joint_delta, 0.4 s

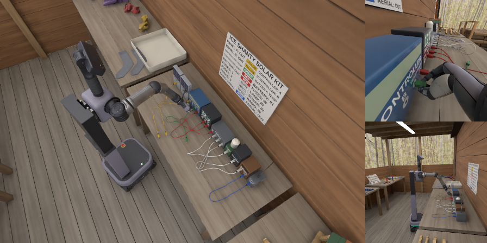R joints 97 2 0 67 92 51 23, 596 -321 851, 64 -30 -71, -43 -90 0, 2, tips 9 29 103, 13 49 105, 6 38 52, -8 36 47. Torso joints 831. Base. Camera -214 -951 2340, 38 35 -86, 69 -72 1

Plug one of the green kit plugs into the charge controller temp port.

R489505504471504500481498t508524489i505474486m500500500r500500500 B500500500
